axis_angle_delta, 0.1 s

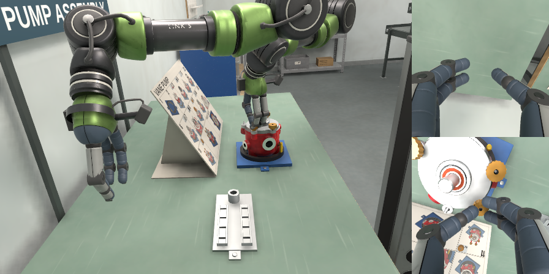R 375 139 982, 1 0 -100, -57 82 -1, 5, tips 0 -11 142, 12 11 145, -12 12 145. L 560 586 1053, 0 0 -100, -27 96 0, 30, tips 0 24 145, 12 -23 147, -12 -23 146. Base. Camera 280 959 1319, 26 -87 -41, -97 -24 -9

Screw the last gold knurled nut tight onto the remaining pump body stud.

right position: -0.1 -0.2 -0.4; rotation: 0.13 0.96 -0.26 0.4; gripper: 0.0; thumb: 0.0 0.3 -0.1; index: 0.0 -0.3 -0.2; middle: 0.0 -0.5 -0.2
left position: 0.0 0.0 0.0; thumb: 0.0 0.0 0.0; index: 0.0 0.0 0.0; middle: 0.0 0.0 0.0
base: 0.0 0.0 0.0
